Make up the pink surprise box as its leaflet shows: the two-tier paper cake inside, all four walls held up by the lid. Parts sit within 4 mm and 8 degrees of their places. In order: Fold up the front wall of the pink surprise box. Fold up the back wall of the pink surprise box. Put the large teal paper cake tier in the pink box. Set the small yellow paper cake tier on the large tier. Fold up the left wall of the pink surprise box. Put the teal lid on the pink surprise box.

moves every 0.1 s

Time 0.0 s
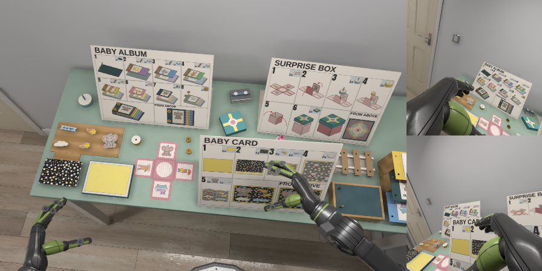C566 R545720312414549518502468595096t515488623i521606624m504606625r487607622l472604602e640739238 L420704287563552558561513422096t515512623i521394624m504394625r487393622l472396602e407748198

R501500500 L501499500
R501497500 L501497500
R501490501e500491500 L501490501e500491500
R500482501e500482500 L500482501e501482500
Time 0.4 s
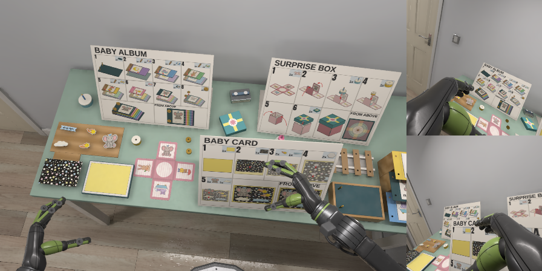C566 R545716312414549518501468595096t515488623i521606624m504606625r487607622l472604602e640737238 L420701287563552558561513422096t515512623i521394624m504394625r487393622l472396602e407746198

R501476501e500477501 L501476501e499476500
R501475501e500478502 L501475501e497476502
R501475500e500478502 L501475500e497477502
R500479500e500479500 L501478500e499479500
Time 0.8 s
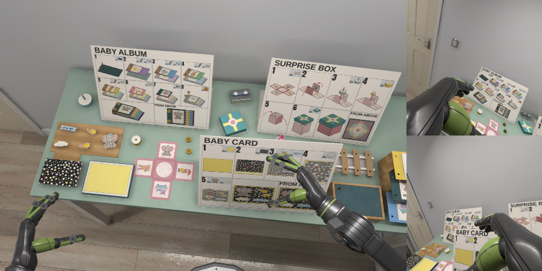C566 R545706312414549518501468595096t515488623i521606624m504606625r487607622l472604602e640727239 L420691287563552558561513422096t515512623i521394624m504394625r487393622l472396602e406736198

R501481500e500480499 L500480500e501480500
R501483500e500481498 L500482500e503482499
R501488500e500485497 L501488500e505487497
Re500493498 Le504495498
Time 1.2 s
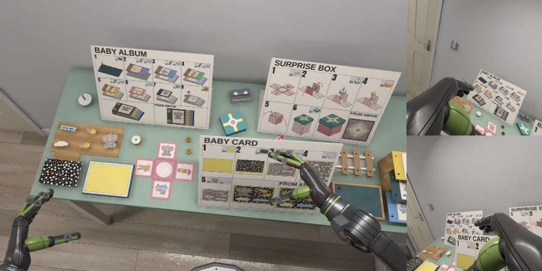C566 R545700312414549518501468595096t515488623i521606624m504606625r487607622l472604602e640719238 L420685287563552558561513422096t515512623i521394624m504394625r487393622l472396602e407728198

hold
hold
hold
hold
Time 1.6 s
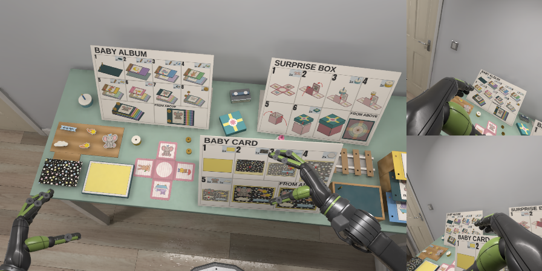C566 R545700312414549518502468595096t515488623i521606624m504606625r487607622l472604602e640719238 L420685287563552558561513422096t515512623i521394624m504394625r487393622l472396602e407728198

L509499511503504503500
L518499521507508506500
L524499527510510508500
L526498530511511509500
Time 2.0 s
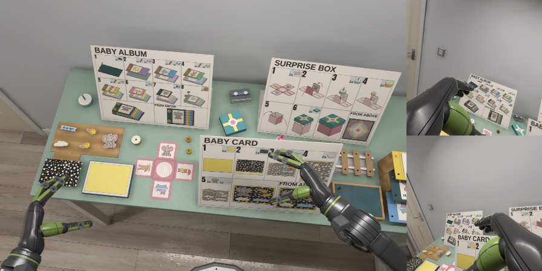C566 R545700312414549518502468595096t515488623i521606624m504606625r487607622l472604602e640719238 L428685296565552556549527417096t515512623i521394624m504394625r487393622l472396602e406729202

L527499531511511510500
L527500530511511510500
L528501529511511509500
L529503527511511509500e491493517
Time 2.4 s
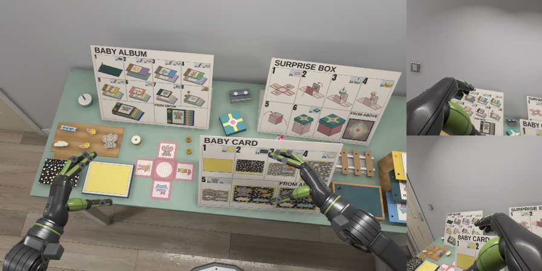C566 R545700312414549518502468595096t515488623i521606624m504606625r487607622l472604602e640719238 L440685309567553553529547417096t515512623i521394624m504394625r487393622l472396602e402728212

L531506523511511509500
L532510519511511509500
L533514515511511509500
L533517511511511509500
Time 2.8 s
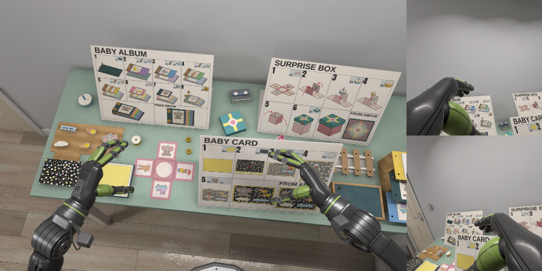C566 R545700312414549518502468595096t515488623i521606624m504606625r487607622l472604602e640719238 L454691318568554550507562422096t515512623i521394624m504394625r487393622l472396602e399726218

L533520506511511509500
L533522502511512509500
L532523498511512509500
L531525496511511509500
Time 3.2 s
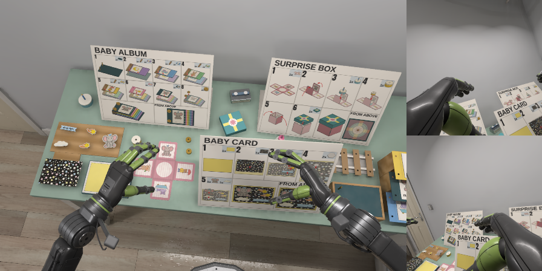C566 R545700312414549518502468595096t515488623i521606624m504606625r487607622l472604602e640719238 L468702318568556547484574434096t515512623i521394624m504394625r487393622l472396602e399727221

L529525494511511508500
L529525493511512509500
L529525493511511509500
L529525493511511509500
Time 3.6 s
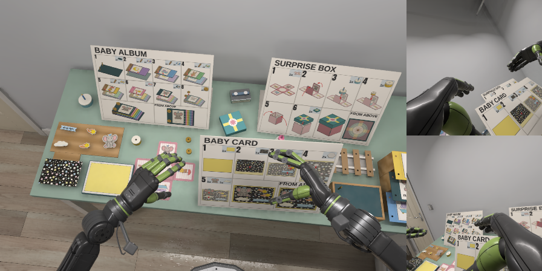C566 R545700312414549518502468595096t515488623i521606624m504606625r487607622l472604602e640719238 L481714316568558544464579451096t515512623i521394624m504394625r487393622l472396602e402732223

L530525493511512509500
L530525494511512510500
L529525494511511510500
L529525493510511509500
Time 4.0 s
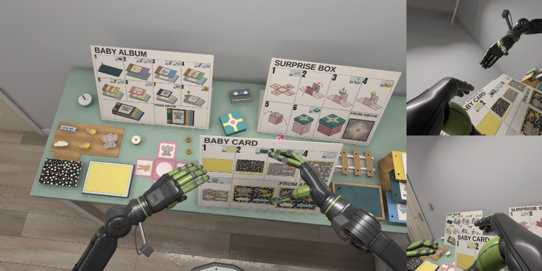C566 R545700312414549518502468595096t515488623i521606624m504606625r487607622l472604602e640719238 L494726313567561542445579472096t515512623i521394624m504394625r487393622l472396602e409739228

L529525493510511509500
L528525493511511509500
L526522494510510508500
L522518494508509507500
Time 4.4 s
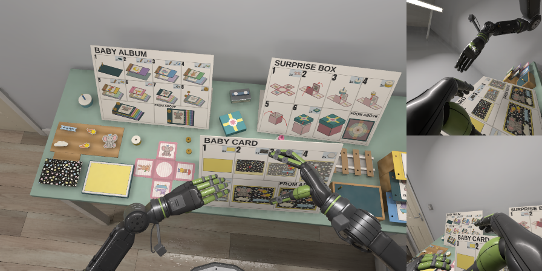C566 R545700312414549518502468595096t515488623i521606624m504606625r487607622l472604602e640719238 L506737311566564541433574493096t515512623i521394624m504394625r487393622l472396602e415745234

L512510496504505504500
L503503498
hold
L499499499500500500500
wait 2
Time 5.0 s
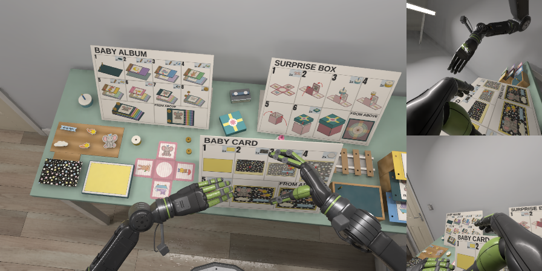C566 R545700312414549518502468595096t515488623i521606624m504606625r487607622l472604602e640719238 L508739310565564540431572497096t515512623i521394624m504394625r487393622l472396602e417746236

R499498498499499501500
R497497496497498503500
R496496495496498504500
R495495493495497505500e501497501
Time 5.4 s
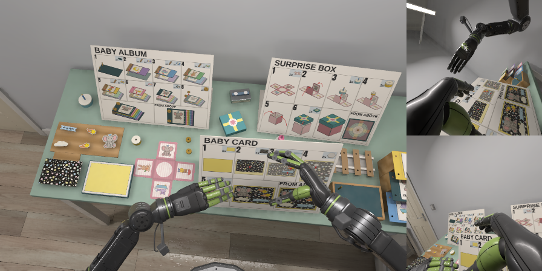C566 R544699311412546514501472596096t515488623i521606624m504606625r487607622l472604602e640719238 L508739311565564540431572497096t515512623i521394624m504394625r487393622l472396602e417746236

R494494491494496506500e502495501
R493493490492496508500e503494501
R492492489491495510500e503494500
R492490488489495510500e503493501
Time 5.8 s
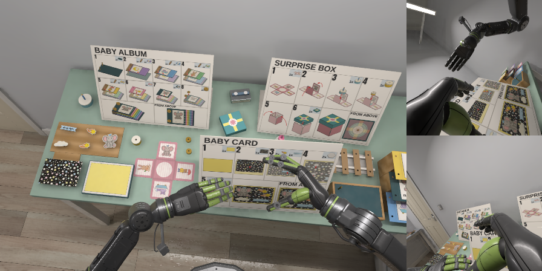C566 R540696307407536503497483599096t515488623i521606624m504606625r487607622l472604602e641716238 L508739311565564540431572497096t515512623i521394624m504394625r487393622l472396602e416746236

R493488488487495511500e503493501
R493487487486494513500e503492501
R493485486485493514500e504491501
R494482486483493514500e503491502
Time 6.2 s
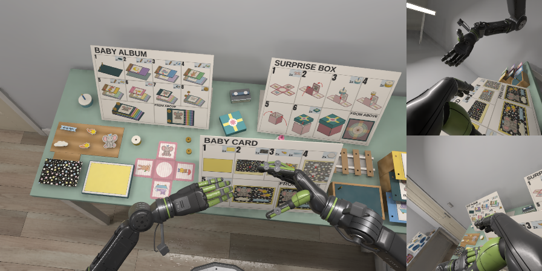C566 R537690301402517489489503599096t515488623i521606624m504606625r487607622l472604602e642713239 L508739311565564540431572497096t515512623i521394624m504394625r487393622l472396602e417746236

R495480487482494515500e503491501
R496479488480494516500e504490500
R497478489478494517500e505488500
R499476490477494517500e504489500
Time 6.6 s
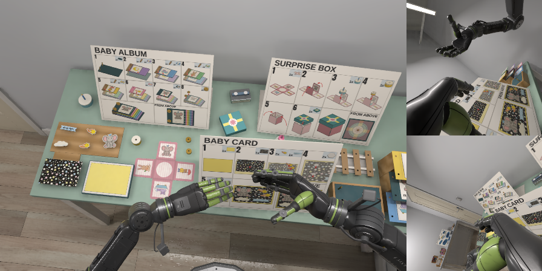C566 R536680296403488479476529593096t515488623i521606624m504606625r487607622l472604602e644708239 L508739311565564540431572497096t515512623i521394624m504394625r487393622l472396602e417746236

R501475492476495518500e504490499
R503474495474495518500e504489499
R505475498473495519500e504490498
R507475501472496519500e504489498
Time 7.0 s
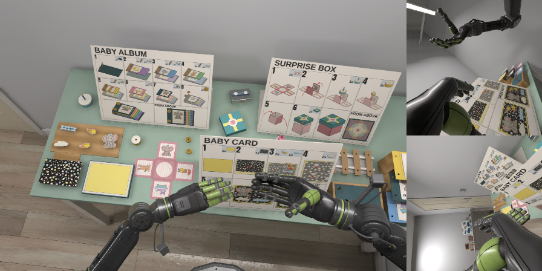C566 R537668294413454483458553573096t515488623i521606624m504606625r487607622l472604602e646703239 L508739311565564540431572497096t515512623i521394624m504394625r487393622l472396602e417746236

R509476504470496519500e503489498
R510477507469497519500e504488497
R512478509469497520500e503487497
R513481511468498520500e503488496
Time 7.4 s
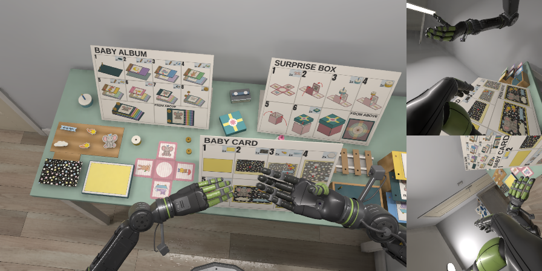C566 R543657298431428508437565542096t515488623i521606624m504606625r487607622l472604602e647698237 L508739311565564540431572497096t515512623i521394624m504394625r487393622l472396602e417746236

R514484514467498519500e503489496
R515488515467498519500e503489495
R516492516467499520500e503489494
R516495516466499520500
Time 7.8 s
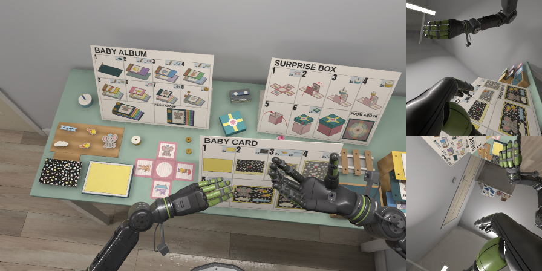C566 R550652307453424545418556508096t515488623i521606624m504606625r487607622l472604602e649692235 L508739311565564540431572497096t515512623i521394624m504394625r487393622l472396602e417746235

R516498516466499519500
R515501515466500519500
R515504514467500519500
R514506511467500520500
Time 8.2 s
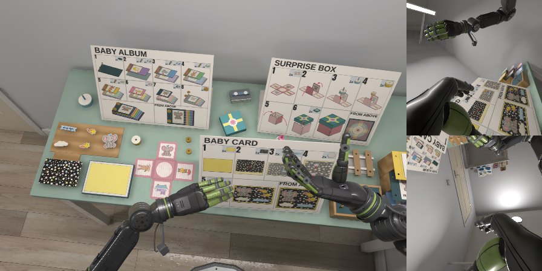C566 R558653315471446579405527484096t515488623i521606624m504606625r487607622l472604602e650688232 L508739310565564540431572497096t515512623i521394624m504394625r487393622l472396602e417746235

R513509509468500519500
R511511507469500518500e502491492
R510511504470500518500e502493493
R508512501470499518500e502495492
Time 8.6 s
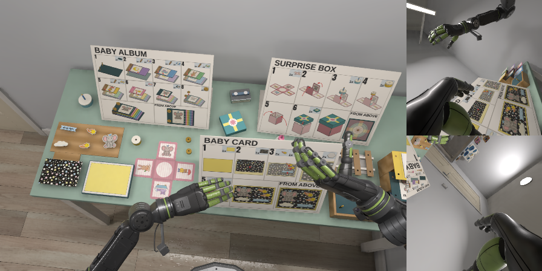C566 R564660320482483597403490480096t515488623i521606624m504606625r487607622l472604602e651684229 L508739310565564540431572497096t515512623i521394624m504394625r487393622l472396602e416746236

R507512499471499517500
R505511497473499516500
R504511495474500516500
R502510493475499516500
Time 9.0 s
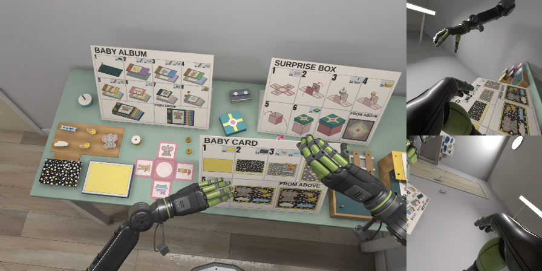C566 R566667319480520596409459490096t515488623i521606624m504606625r487607622l472604602e652682225 L508739310565564540431572497096t515512623i521394624m504394625r487393622l472396602e417746235

R501509492477499515500
R500507491479499514500
R499506490480499513500e500496493
R499504490481498512500e500495493
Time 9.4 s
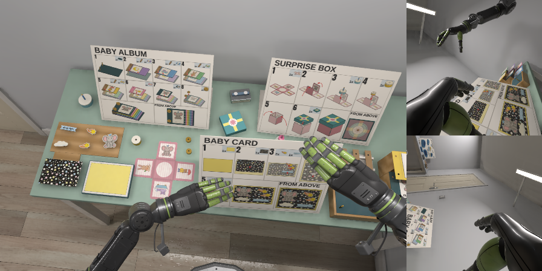C566 R566672315471545584421439505096t515488623i521606624m504606625r487607622l472604602e652681223 L508739310565564540431572497096t515512623i521394624m504394625r487393622l472396602e417746235

R499503490483498511500e500497494
R498503491485499510500e500499496
R497501491487499508500e500498497
R497500492489498507500e500498497
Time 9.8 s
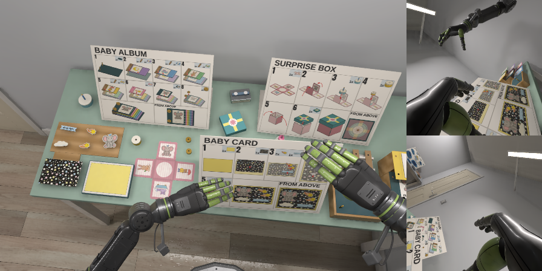C566 R565673311461559571430431519096t515488623i521606624m504606625r487607622l472604602e652680220 L508739310565564540431572497096t515512623i521394624m504394625r487393622l472396602e416746236

R498500493490499506500
R499500494492499505500
R499499495494499504500
R499500496496500503500
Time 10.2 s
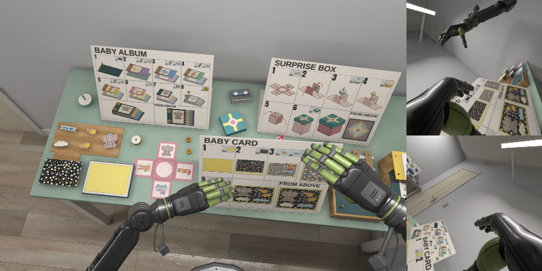C566 R565674308455564562435428527096t515488623i521606624m504606625r487607622l472604602e652680219 L508739310565564540431572497096t515512623i521394624m504394625r487393622l472396602e416746236

hold
hold
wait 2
R499498499
R498498498
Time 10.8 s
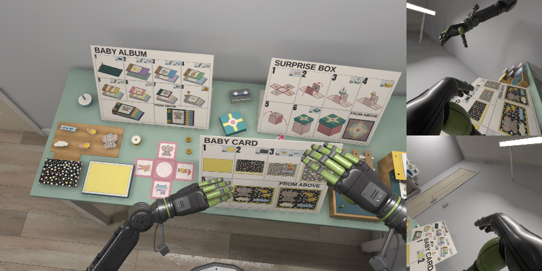C566 R565674307455564562436428528096t515488623i521606624m504606625r487607622l472604602e652680219 L508739310565564540431572497096t515512623i521394624m504394625r487393622l472396602e416746236

hold
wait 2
Lt507496501i500497499m500499500
Lt537473501i501491496m500491499r500496499
Lt558443487i503475486m500478495r499487495l497496497
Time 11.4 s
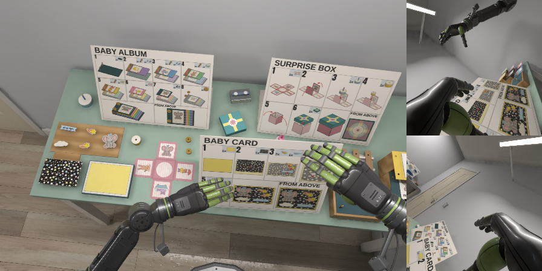C566 R564674307455564562436428528096t515488623i521606624m504606625r487607622l472604602e652680219 L508739310565564540431572497096t526506625i521392623m504392625r487392621l472396602e416746236

Lt551418467i505469479m500461483r496472485l494491493
Lt512411453i505470475m500464479r495469480l490484486
Lt487437463i503485485l491484485
Lt479467481i501496496m501491491r499491492l494492492
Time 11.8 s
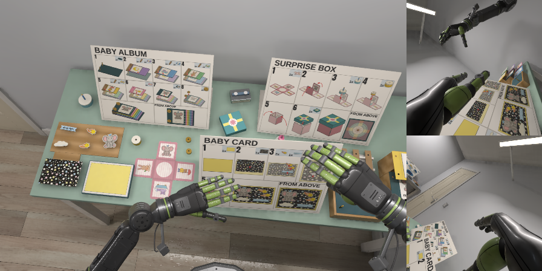C566 R564674307455564562436428528096t515488623i521606624m504606625r487607622l472604602e652680219 L508739310565564540431572497039t571409581i526360601m504350606r483360603l464383593e416746236

Lt487490496i499501502m500499499l497497497
Lt495506505i493524518m500526518r500510508l499501500
Lt492521511i490558527m499573519r502552520l502523512
Lt483536511i492580521m501600485r506591498l510563506
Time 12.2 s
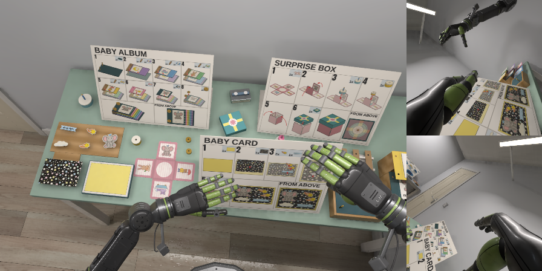C566 R564674307455564562436428528096t515488623i521606624m504606625r487607622l472604602e652680219 L508739310565564540431572497011t556406583i520383619m504377622r483373612l462386595e416746236

Lt471544501i497565507m502579455r507587459l515576477
Lt472537496m502537456r504550450l512553456
Lt480522495i501511498r502513467
Lt491510497i500504499m501502493l503501484
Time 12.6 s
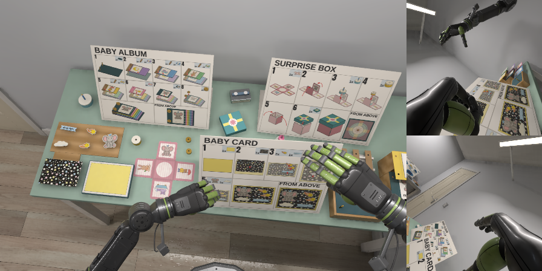C566 R564674307455564562436428528096t515488623i521606624m504606625r487607622l472604602e652680219 L508739310565564540431572497000t527452586i517448626m506456579r490460572l477462564e416746236

Lt495503496i500504499m500500496r500500495l501499495
Rt507504501i500503499m500501500 Lt498502497i500503499m500500497
Rt537527501i501509496m500509499r500504499 Li500503499
Rt558557487i503525486m500522495r499513495l497504497 Lt499501498i500501500r500500499
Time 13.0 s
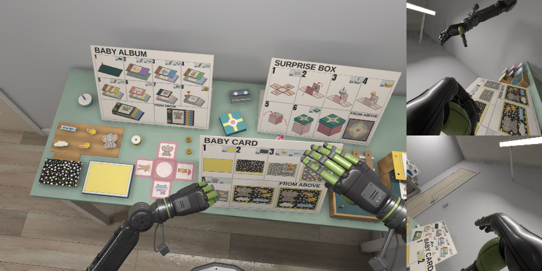C566 R564674307455564562436428528096t526494625i521608623m504609625r487607621l472604602e652680219 L508739310565564540431572497000t522455581i517451625m506456575r490460567l478461560e416746236

Rt551582467i505531479m500539482r496528485l494509493
Rt512589453i505530475m500536479r495531480l490516486
Rt487563463i503515485l491516485
Rt479533481i501504496m501508493r499509492l494508492
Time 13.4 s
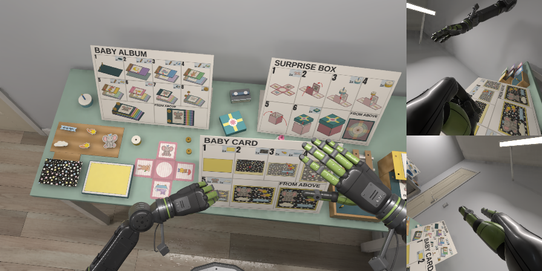C566 R564674307455564562436428528039t571591581i526640601m504650605r483640603l464617593e652680219 L508739310565564540431572497000t522456580i517453624m506456575r490460566l478461559e416746236

Rt488509496i499499502m500499501l497503497
Rt495495505i493476518m500472518r501488509l499499500
Rt492479511i490442527m499426517r502448520l502477512
Rt483465511i492420521m501401482r505409497l510437506
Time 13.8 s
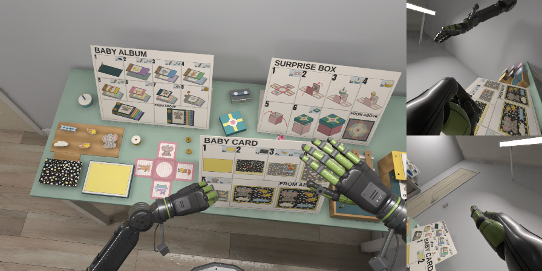C566 R564674307455564562436428528010t557594583i520617619m504621622r484625613l462614595e652680219 L508739310565564540431572497000t522456580i517453624m506456575r490460566l478461559e416746236

Rt471456501i497434507m503423454r506414459l515424477
Rt471462494m502465454r506450450l512447456
Rt480475495i501488498
Rt490491496i500497499l503499484
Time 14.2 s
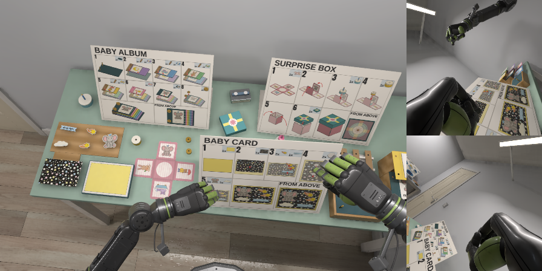C566 R564674307454564562436428528000t526547584i516553626m506544576r490540572l477538564e652680219 L508739310565564540431572497000t522456580i517453624m506456575r490460566l478461559e416746236

Rt497498498i500496499r500500495l501500495
Rt499499498i500496499r500501496 B500502499
Rt499499498 B500507497
B500514493
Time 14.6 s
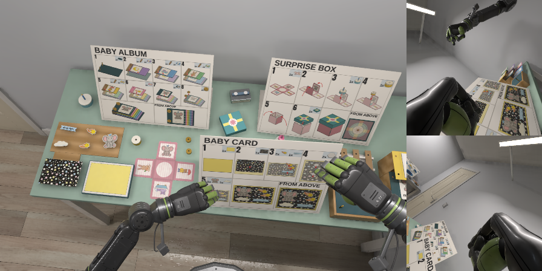C566 R564674307455564562437428528000t522545581i517548625m506544575r490540567l478538560e651680219 L508739311565565540430572497000t522456580i517453624m506456575r490460566l478461559e415746236

B499522490
B499529487
B500535484
R497499499500500500500 B500541481
